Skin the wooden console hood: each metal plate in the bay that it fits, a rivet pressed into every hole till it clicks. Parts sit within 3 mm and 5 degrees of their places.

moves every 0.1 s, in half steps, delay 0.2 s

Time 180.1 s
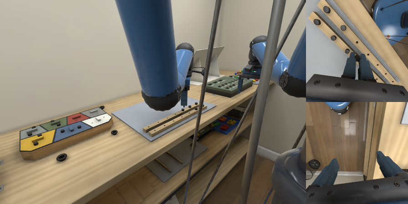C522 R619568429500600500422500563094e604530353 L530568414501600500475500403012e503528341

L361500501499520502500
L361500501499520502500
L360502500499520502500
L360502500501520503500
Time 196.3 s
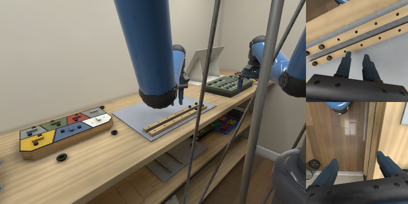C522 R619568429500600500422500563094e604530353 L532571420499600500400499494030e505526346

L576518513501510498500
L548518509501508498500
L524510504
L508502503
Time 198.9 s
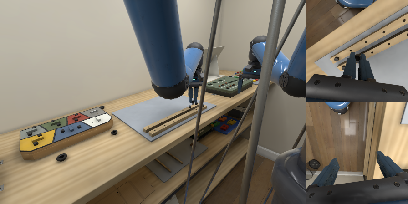C522 R619568429500600500422500563094e604530353 L543569421500600500400500507012e509524349

L375500470497520501500
L372500471499520502500
L372500471501522503500
L372502471499522502500
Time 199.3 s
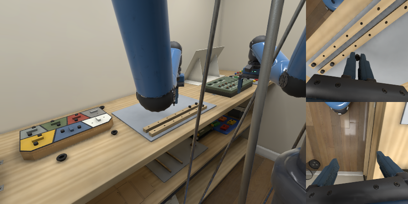C522 R619568429500600500422500563094e604530353 L518567415501600500402501521012e499529340

L370502470499522502500
L370500470499522502500
L372500471499520502500
L372502471499520502500
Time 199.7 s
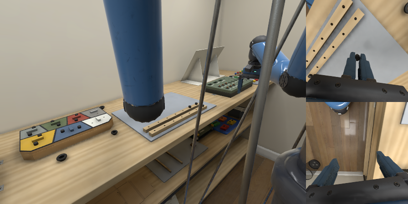C522 R619568429500600500422500563094e604530353 L490567409501600500407501537012e492531332

L370500472501522503500
L370500472501522503500
L374500472499522502500
L382502474499520502500
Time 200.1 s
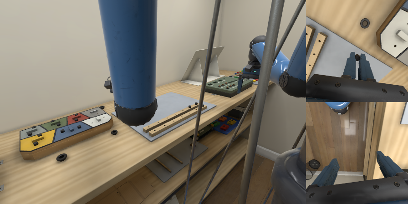C522 R619568429500600500422500563094e604530353 L462567403501600500414501551012e487531330

L393502478499516502500
L421506482499512502500
L449510488499508502500
L474508495499506502500
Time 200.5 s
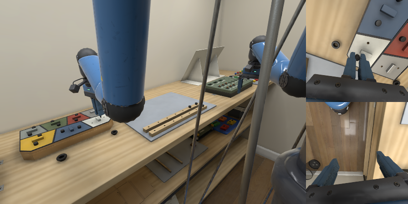C522 R619568429500600500422500563094e604530353 L434568397501600500423501564012e478530334

L490504498
hold
hold
hold
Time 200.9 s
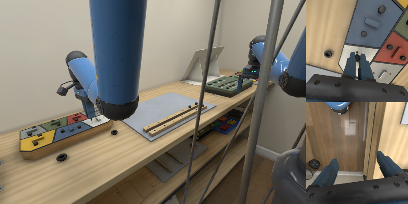C522 R619568429500600500422500563094e604530353 L429570396500600499425500567012e477529334

L500506500
L500514500
L500520500
L500522500
L500522500
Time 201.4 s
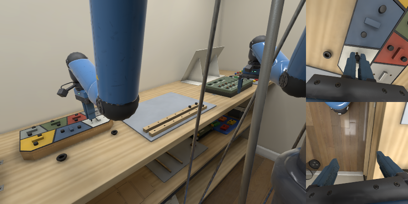C522 R619568429500600500422500563094e604530353 L429571396500600499425500566012e477529334

L500524500
L500524500
L500524500
L500526500
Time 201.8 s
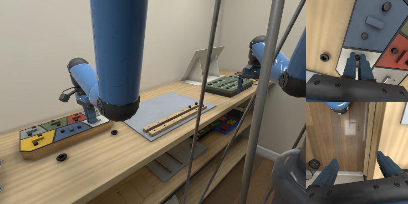C522 R619568429500600500422500563094e604530353 L429576396500600499425500566012e478529334

L500524500
L500510500
L500500500
L500498500
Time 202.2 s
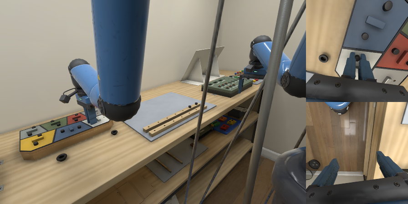C522 R619568428499600500422499563094e604530353 L430576396499600500425499566013e478529334

hold
hold
L500496500502500501510
L500496500500500500508
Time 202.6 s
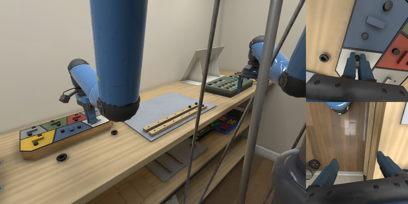C522 R619568429500600500422500563094e604530353 L430576396500600499425501566012e478530333

hold
hold
hold
hold
